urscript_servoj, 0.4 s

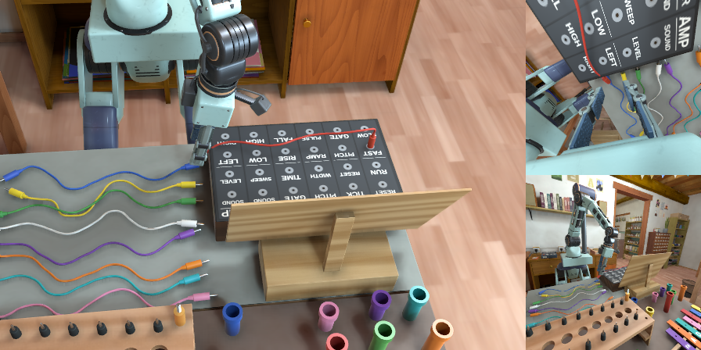R joints -16 25 7 109 -11 60 -57, 410 115 104, -16 -19 -97, 99 -8 -15, 44. Torso joints 264. Base. Camera 1192 105 933, -64 11 -76, 11 99 5
servoj([-0.2736, 0.4301, 0.1221, 1.9043, -0.1870, 1.0454, -1.0016])
rq_move(173)
set_torso([0.264])
set_base([0.000, 0.000, 0.0000])

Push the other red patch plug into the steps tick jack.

servoj([-0.2790, 0.4113, 0.1216, 1.9434, -0.1966, 1.0005, -0.9919])
rq_move(214)
